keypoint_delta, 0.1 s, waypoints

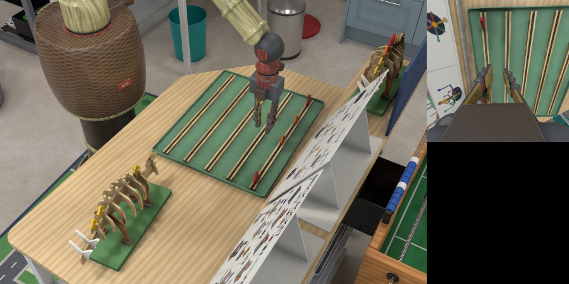R 122 1034 1114, -1 100 0, -87 -1 49, 26. Base. Camera 1171, -2 71 71, 100 3 0

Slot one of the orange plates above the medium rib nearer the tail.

R538523519505500505503501500 B500501500
